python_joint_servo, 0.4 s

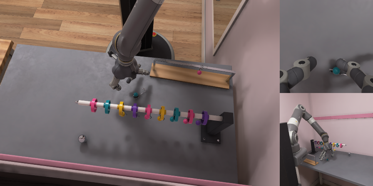R joints -15 51 -39 117 -109 -30 -3, 529 -184 881, 9 -13 -99, -50 85 -16, 38, tips 0 -32 176, 30 121 160, 0 29 178, -30 124 157. Torso joints 858. Base. Camera 957 -191 1784, -37 7 -92, 20 98 0
arm.servo_j([-0.260, 0.884, -0.682, 2.040, -1.903, -0.523, -0.045])
arm.gripper.move(0.038)
arm.move_thumb(0.000, -0.032, 0.176)
arm.move_index(0.030, 0.121, 0.160)
arm.move_middle(0.000, 0.029, 0.178)
arm.move_ring(-0.030, 0.124, 0.157)
torso.move(0.858)
base.move(0.000, 0.000, 0.000)

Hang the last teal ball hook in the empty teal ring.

arm.servo_j([-0.235, 0.861, -0.620, 2.080, -1.718, -0.458, 0.156])
arm.move_index(0.030, 0.125, 0.156)
arm.move_middle(0.000, 0.030, 0.178)
arm.move_ring(-0.030, 0.125, 0.157)
